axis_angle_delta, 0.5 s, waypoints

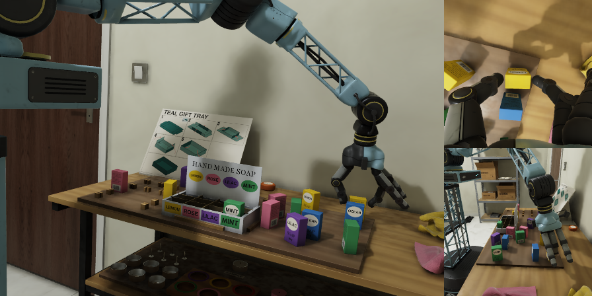R 832 -477 859, 21 3 -98, 31 -95 3, 56, tips 0 -41 176, 30 124 157, 0 39 178, -30 123 159. Base. Camera -335 -731 1155, 83 53 -15, 55 -83 8

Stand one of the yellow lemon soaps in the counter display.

position: 0.0 0.0 0.0; gripper: 4.6; thumb: 0.0 0.6 0.0; index: 0.0 0.1 0.0; middle: 0.0 -0.5 0.0; ring: 0.0 0.3 -0.3
